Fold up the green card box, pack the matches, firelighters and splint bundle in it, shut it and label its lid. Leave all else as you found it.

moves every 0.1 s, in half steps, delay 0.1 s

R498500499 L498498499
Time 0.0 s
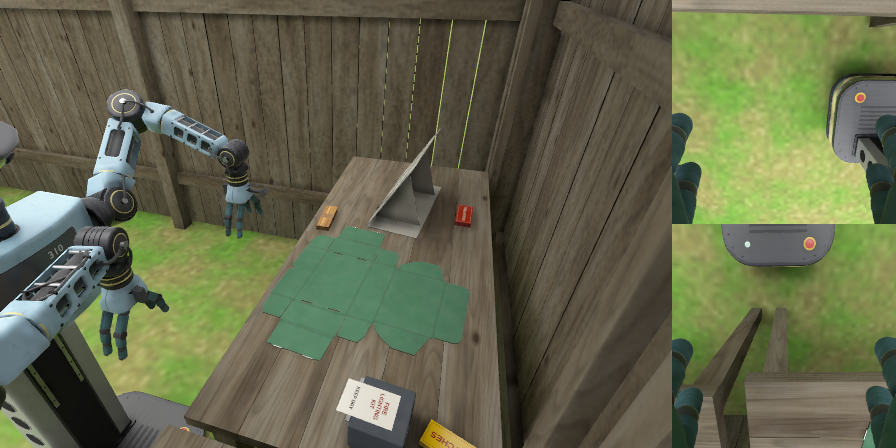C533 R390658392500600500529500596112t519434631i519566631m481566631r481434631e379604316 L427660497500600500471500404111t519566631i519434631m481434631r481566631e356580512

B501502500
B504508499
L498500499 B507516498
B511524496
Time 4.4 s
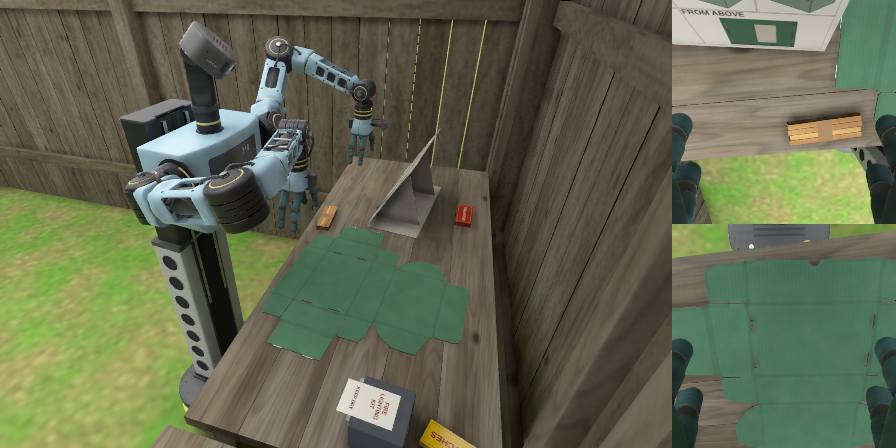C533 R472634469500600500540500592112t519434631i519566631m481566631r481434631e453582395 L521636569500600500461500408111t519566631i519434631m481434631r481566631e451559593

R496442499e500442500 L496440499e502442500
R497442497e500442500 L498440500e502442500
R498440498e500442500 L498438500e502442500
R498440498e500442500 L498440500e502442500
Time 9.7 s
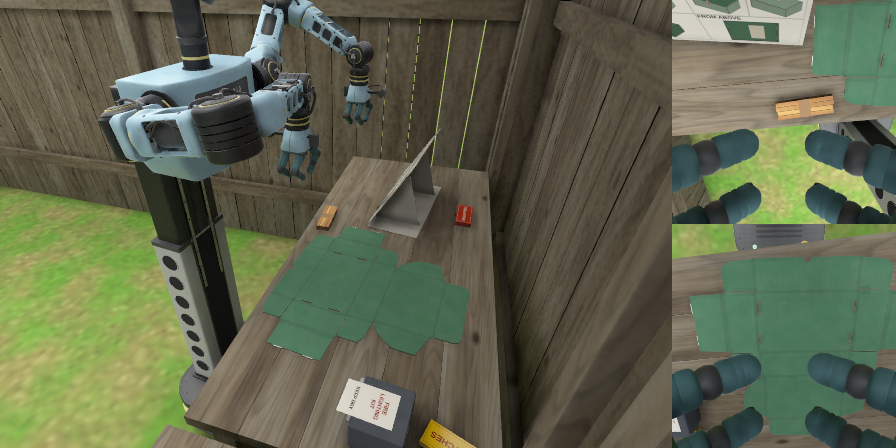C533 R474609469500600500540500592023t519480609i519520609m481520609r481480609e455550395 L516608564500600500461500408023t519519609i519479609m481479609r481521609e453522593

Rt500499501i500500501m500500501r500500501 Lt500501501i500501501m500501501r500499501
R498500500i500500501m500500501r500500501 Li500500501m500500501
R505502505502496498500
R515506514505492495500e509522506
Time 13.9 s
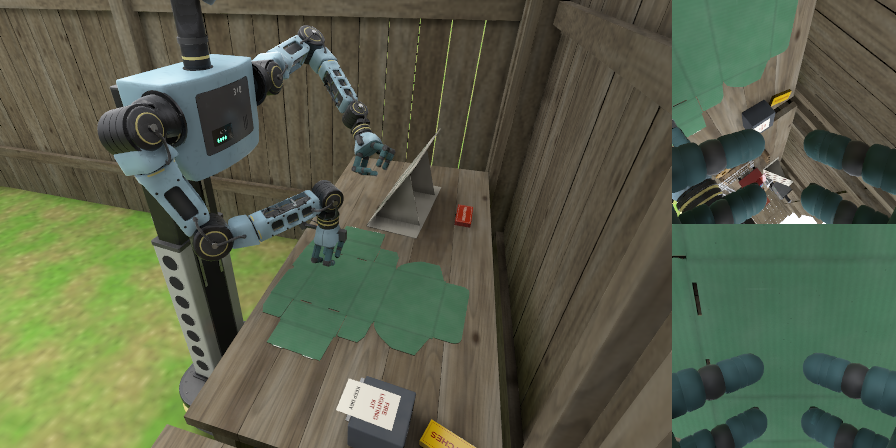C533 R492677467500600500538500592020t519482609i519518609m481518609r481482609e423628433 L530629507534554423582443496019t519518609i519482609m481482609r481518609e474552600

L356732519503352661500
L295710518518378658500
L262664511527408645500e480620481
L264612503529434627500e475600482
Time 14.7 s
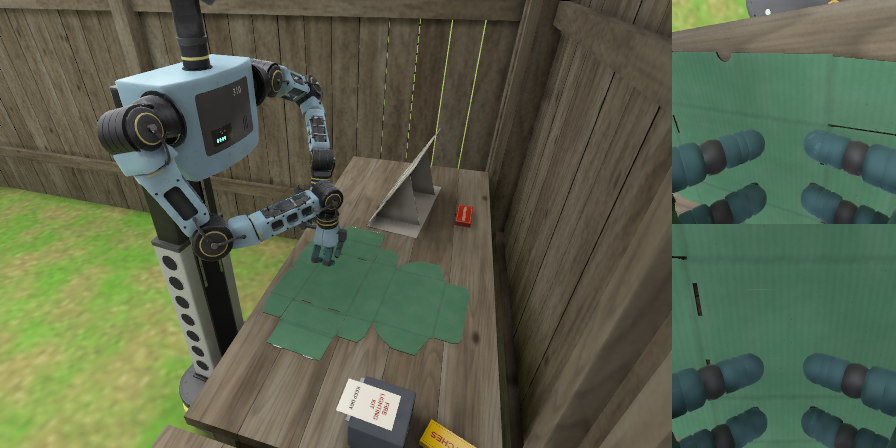C533 R492677467500600500538500592020t519482609i519518609m481518609r481482609e423628433 L482676511493593463540537584019t519518609i519482609m481482609r481518609e472590597

hold
hold
hold
hold
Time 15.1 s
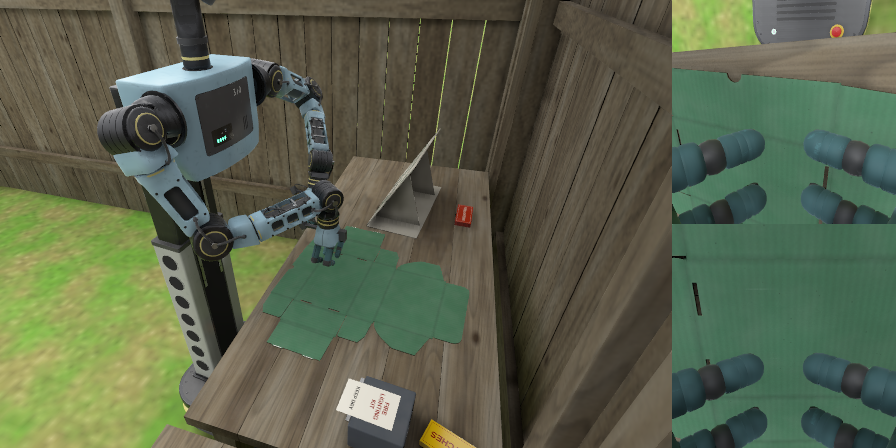C533 R492677467500600500538500592020t519482609i519518609m481518609r481482609e423628433 L477676511485593465536538585019t519518609i519482609m481482609r481518609e471591597

hold
L498500498e485512501
Le465526502
Le442540502
Le424550500
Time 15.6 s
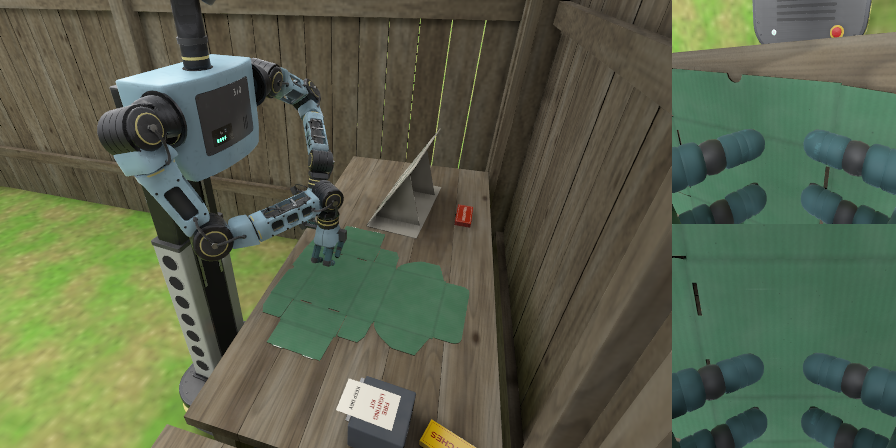C533 R492677467500600500538500592020t519482609i519518609m481518609r481482609e423628433 L477676510485592465536538585019t519518609i519482609m481482609r481518609e470593597

Le410558492
Le397564483
Le386570471
Le379572455
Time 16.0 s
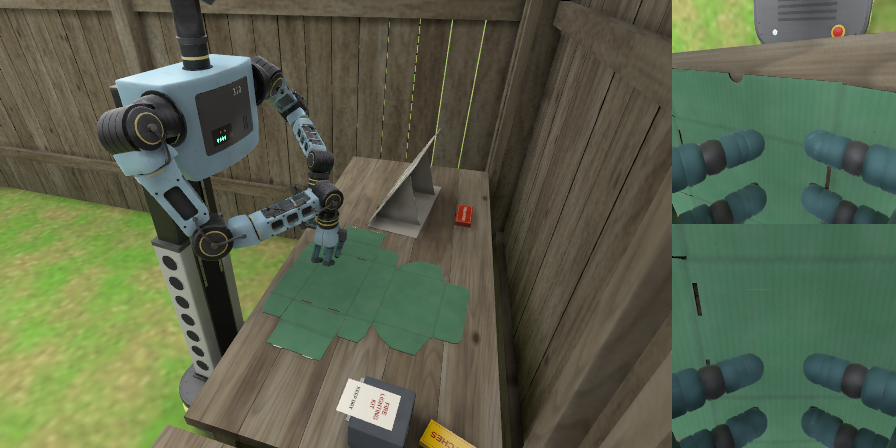C533 R492677467500600500538500592020t519482609i519518609m481518609r481482609e423628433 L477676510485592465536538585019t519518609i519482609m481482609r481518609e457601596

Le374572439
Le376568421
Le385562411
Le416544426
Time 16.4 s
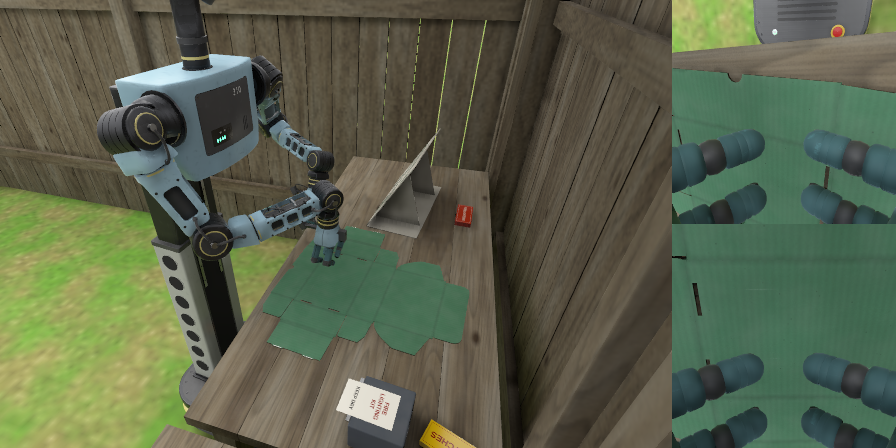C533 R492677467500600500538500592020t519482609i519518609m481518609r481482609e423628433 L477676510485592465536538585019t519518609i519482609m481482609r481518609e438613588

hold
hold
L498498498
hold
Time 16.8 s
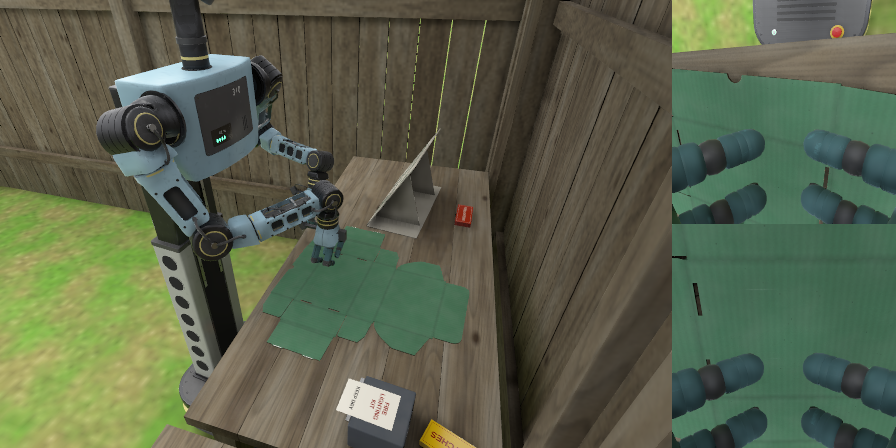C533 R492677467500600500538500592020t519482609i519518609m481518609r481482609e423628433 L477677511485593465535538585019t519518609i519482609m481482609r481518609e427618579

hold
E499500
E486506
E459518
E426533
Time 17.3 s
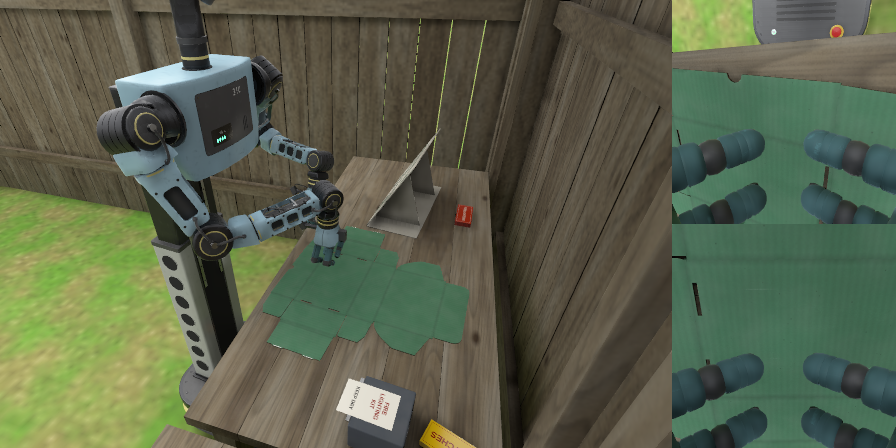C533 R492677467500600500538500592020t519482609i519518609m481518609r481482609e423628433 L477676510485593465536538585019t519518609i519482609m481482609r481518609e427618579

E400545
E391549
E401544
E430531
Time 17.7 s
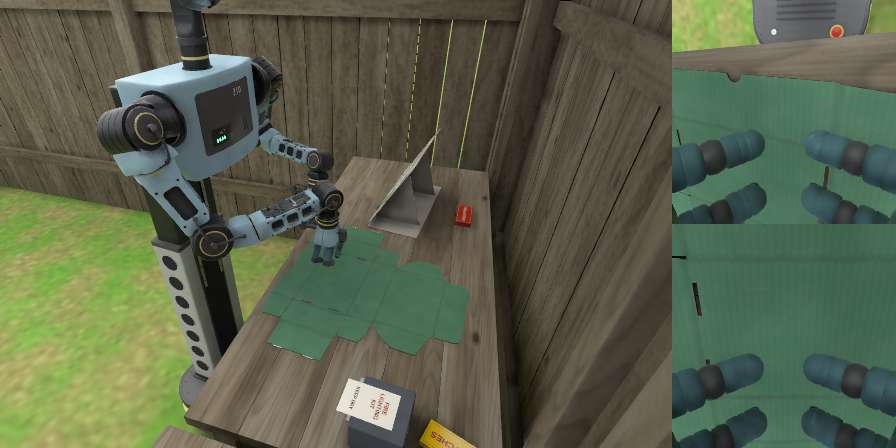C533 R492677467500600500538500592020t519482609i519518609m481518609r481482609e423628433 L477676510485593465536538585019t519518609i519482609m481482609r481518609e427618579

hold
hold
hold
hold
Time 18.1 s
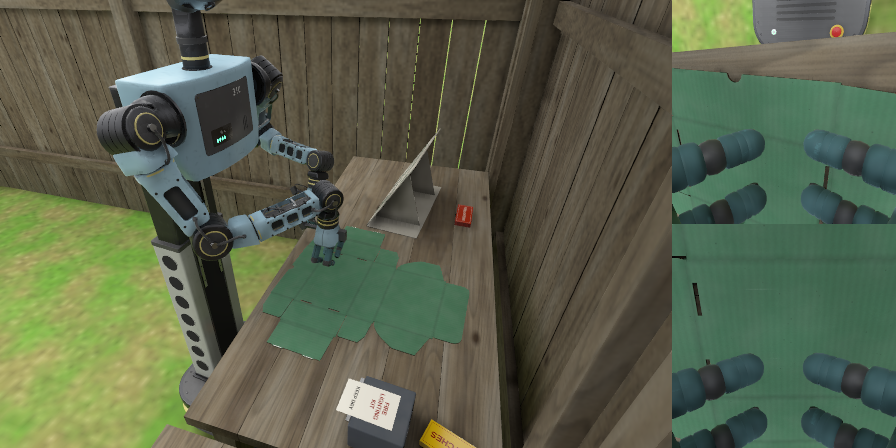C533 R492677467500600500538500592020t519482609i519518609m481518609r481482609e423628433 L477676510485593465536538585019t519518609i519482609m481482609r481518609e427618579

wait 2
R499506498t500499500i500501500m500501500r500499500
R504540498t500490503i500510503m500510503r500490503
R508576499498502501500t500479515i500524518m500524518r500476518
R511594500t500469521i500536521m500536521r500464521e517492499
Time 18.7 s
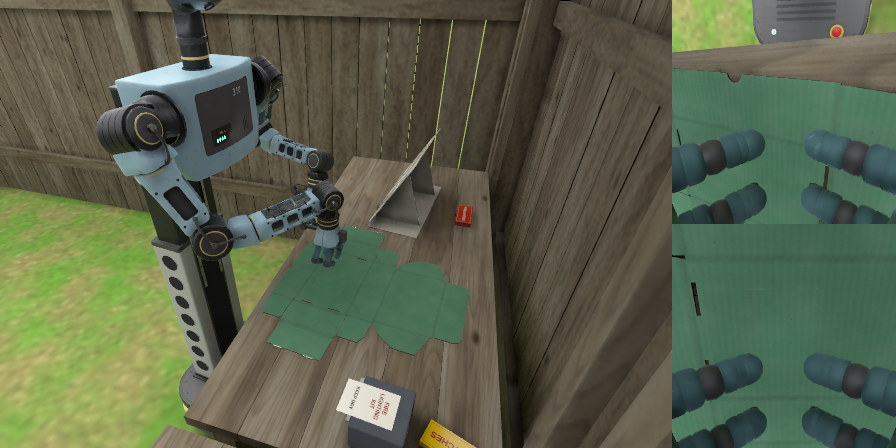C533 R492677467500600500538500592021t519481609i519518609m481518609r481482609e423628433 L477676510485593465536538585019t519518609i519482609m481482609r481518609e427618579

R508590499t500460517i500537518m500537518r500463518e522490495
R504572498e518492492
R500552496i500515503m500515503r500485503e514494492
R498530496502500499500i500509500m500509500r500491500
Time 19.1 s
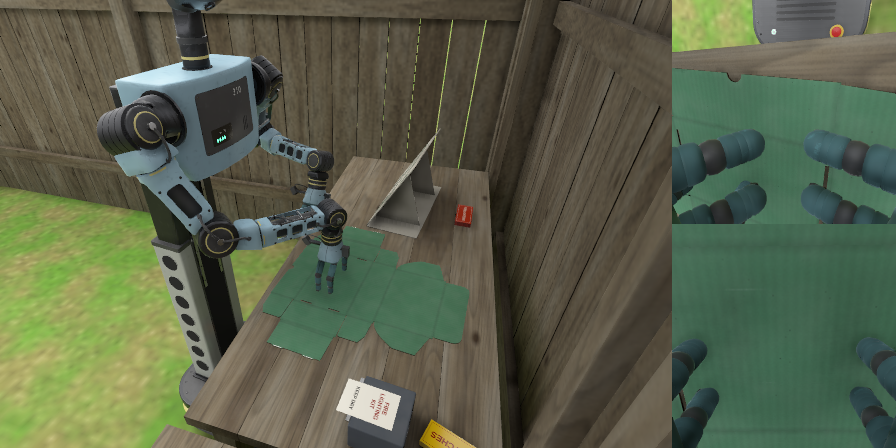C533 R494692467499600499539501592103t519438631i519557631m481557631r481443631e427627433 L477676510485593465536538586019t519518609i519482609m481482609r481518609e427618579

hold
R497504499
hold
hold
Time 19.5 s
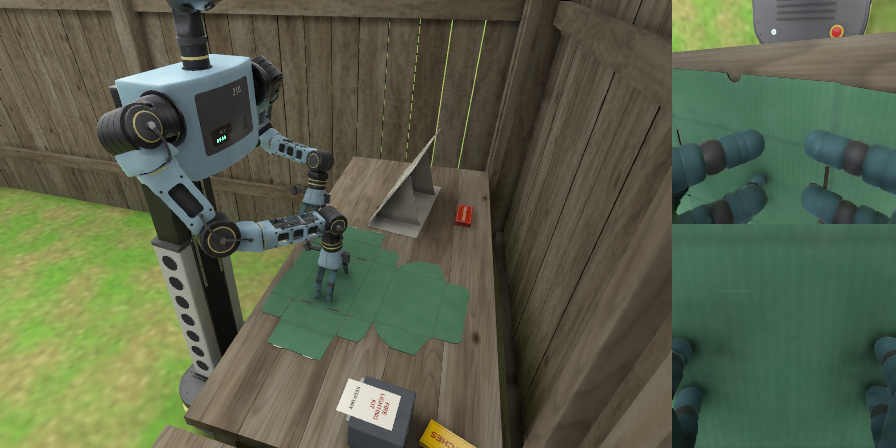C533 R494696467500600500539500592112t519433631i519566631m481566631r481434631e428626432 L477676510485593465536538585019t519518609i519482609m481482609r481518609e427618579

hold
hold
R498500501
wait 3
R497504499
R496508500
hold
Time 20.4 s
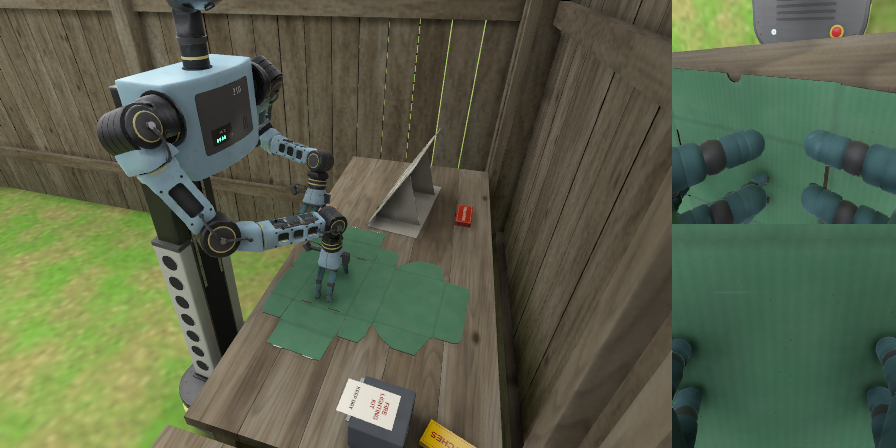C533 R494697467500600500539500592112t519433631i519567631m481567631r481433631e428626432 L477676510485593465536538585019t519518609i519482609m481482609r481518609e427618579

Ri500499500m500499500r500501500
Rt500501501
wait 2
R499506498
R498508496r500502501
R498508494
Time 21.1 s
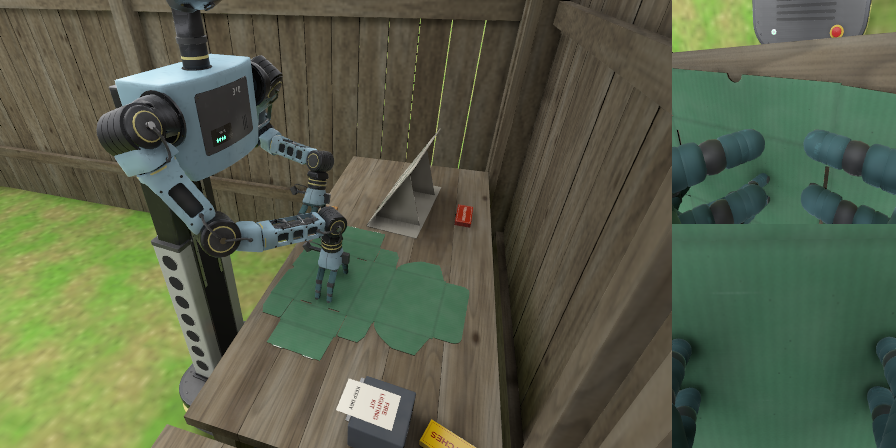C533 R494697467500600500539500592112t519433631i519567631m481567631r481433631e428626432 L477676510485593465536538585019t519518609i519482609m481482609r481518609e427618579

R493508490t500502501
R484508474i500498501m500498501
R476508458r500502501
R467508444t500501500
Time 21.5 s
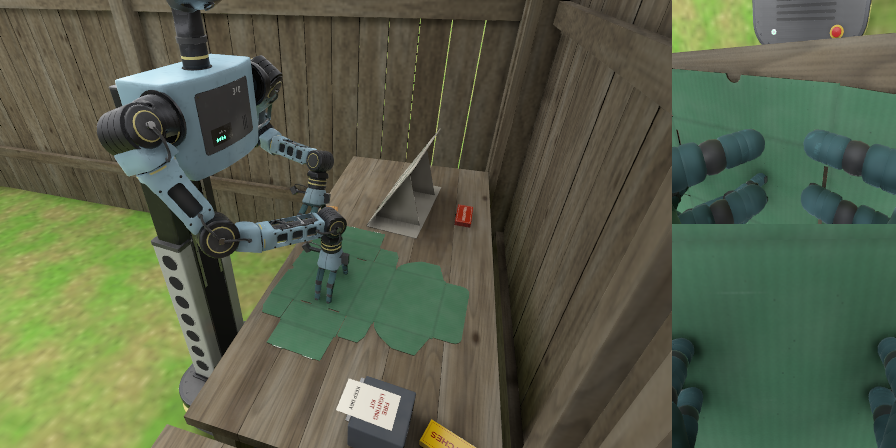C533 R493697466500600500539500592112t519435632i519568630m481568630r481435631e427626432 L477676511485593465536538585019t519518609i519482609m481482609r481518609e427618579

R464508437
R462508436t500499499i500496502m500496502
R462510436r500499500
R462508436
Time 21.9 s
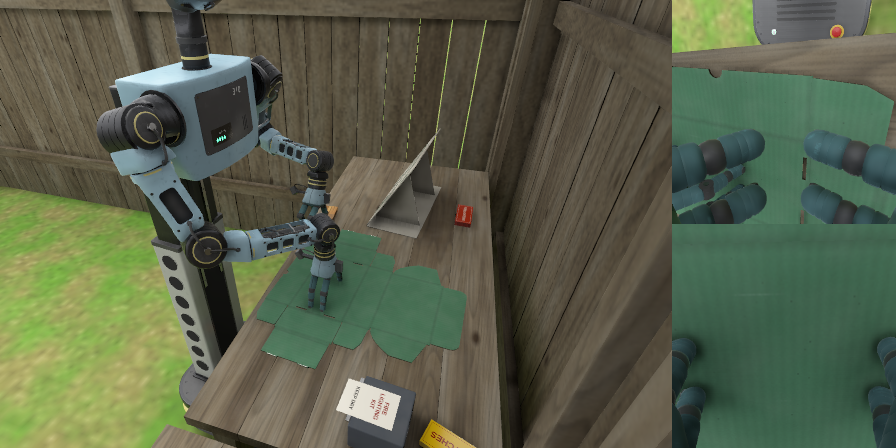C533 R488697457500600499539500592112t519436632i519567631m481567631r481436632e421629425 L477676511485593465536538585019t519518609i519482609m481482609r481518609e427618579

R463508440r500498499
Rt500499500i500496502m500496502
R485508476i500495502r500498499
R493498488t500499500m500495502r500498499
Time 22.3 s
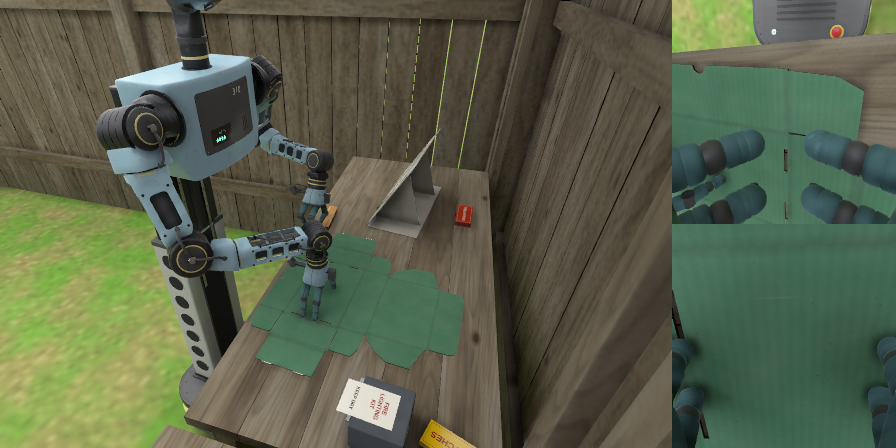C533 R484697450500600500539500592112t519434631i519567631m481567631r481435631e415630419 L477676511485593465536538585019t519518609i519482609m481482609r481518609e427618579

R495482493m500495501
R497458497i500495501
R499440498i500498500
R497448499i500502499m500502499
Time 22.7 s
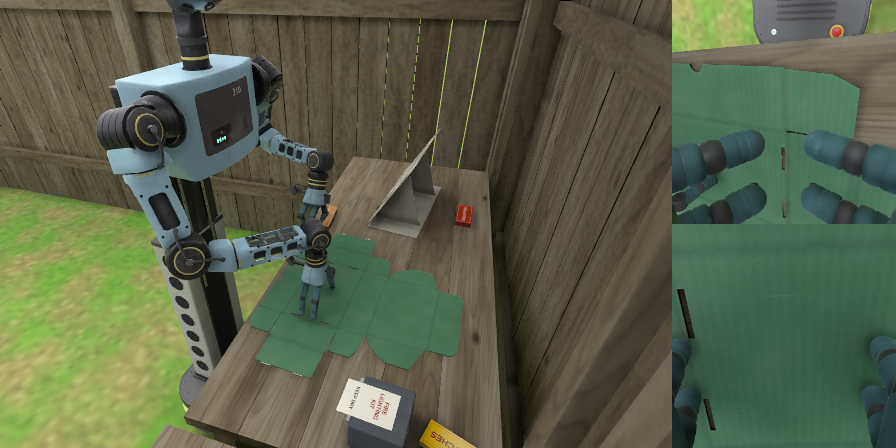C533 R483693449500600500539500592112t519433631i519563632m481563632r481433631e414630418 L477676510485593465536538585019t519518609i519482609m481482609r481518609e427618579

R497468499m500503499r500501500
Ri500503499
Rm500502499
hold
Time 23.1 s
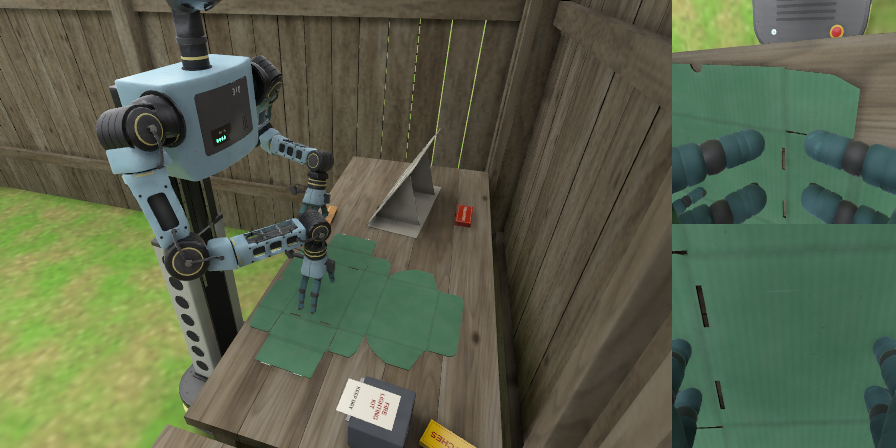C533 R483688449500600500539500592112t519433631i519565631m481565631r481434631e414630417 L477676510485593465536538585019t519518609i519482609m481482609r481518609e427618579

hold
R497456499t500512500i500489500m500488500r500513500 L504504489
R490420498502500499500t500513500i500488500 L509510481502500499500
R466414482509500496500i500489500m500488500r500512500 L509508481
R435438465517500493500t500511500i500490500m500489500r500511500
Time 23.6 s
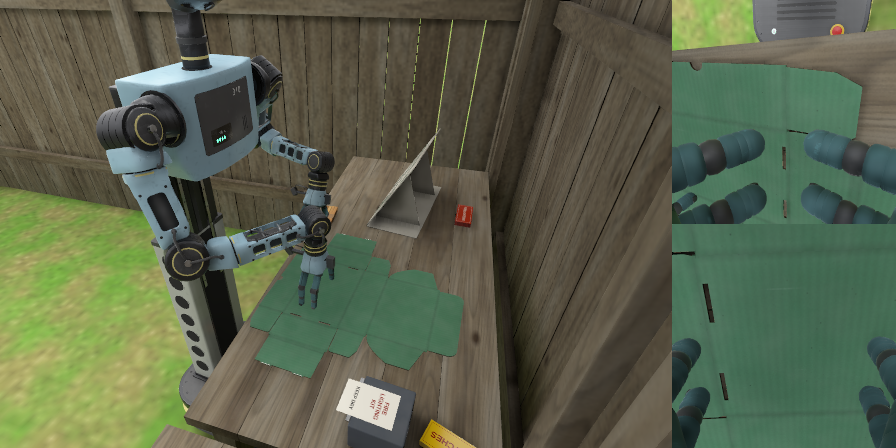C533 R483683449500600500539500592100t519442632i519558632m481558631r481443631e414629416 L478677509485593465536538586019t519518609i519482609m481482609r481518609e428619578

R402468444524500490500t500512498i500490500m500489499r500512497
R381490431529500487500t500512494i500489497m500489494r500512493 L497500497
R369502423532500488500t500513487i500490492m500488488r500513487
R366508421534500488500t500516483i500488486m500483482r500516483e324428419
